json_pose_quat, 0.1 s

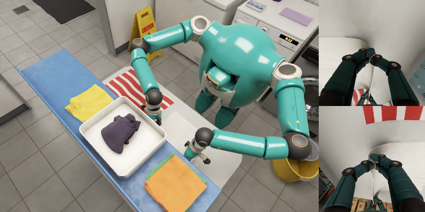R 531 -87 891, 17 11 -98, -99 1 -17, 0, tips 0 -1 145, 12 4 147, -12 6 147. L 531 128 892, 18 -9 -98, 98 2 18, 0, tips 0 0 144, 12 -1 146, -12 -5 148. Base. Camera 846 239 1809, -41 -37 -83, -70 72 2
{"right": {"position": [0.531, -0.087, 0.891], "rotation": [0.099, -0.702, 0.705, -0.019], "gripper": 0.000, "thumb": [0.000, -0.001, 0.145], "index": [0.012, 0.004, 0.147], "middle": [-0.012, 0.006, 0.147]}, "left": {"position": [0.531, 0.128, 0.892], "rotation": [0.098, 0.698, 0.708, 0.030], "gripper": 0.000, "thumb": [0.000, 0.000, 0.144], "index": [0.012, -0.001, 0.146], "middle": [-0.012, -0.005, 0.148]}, "base": [0.000, 0.000, 0.000]}

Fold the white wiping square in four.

{"right": {"position": [0.558, -0.086, 0.892], "rotation": [0.115, -0.698, 0.707, -0.030], "thumb": [0.000, 0.029, 0.123], "index": [0.012, -0.023, 0.131], "middle": [-0.012, -0.021, 0.132]}, "left": {"position": [0.556, 0.129, 0.893], "rotation": [0.113, 0.694, 0.710, 0.041], "thumb": [0.000, -0.028, 0.124], "index": [0.012, 0.020, 0.132], "middle": [-0.012, 0.023, 0.131]}}
